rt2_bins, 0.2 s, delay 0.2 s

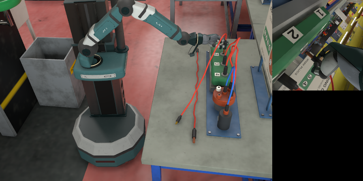R 106 773 159, 61 79 -6, -79 61 -4, 4, tips 18 32 107, 18 58 110, 7 45 62. Base. Camera 1417 420 1029, -74 -9 -67, -5 100 -8

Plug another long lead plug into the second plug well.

0 128 128 124 127 127 127 255 128 128 128 128 128 128 128 128 128 128 128 128
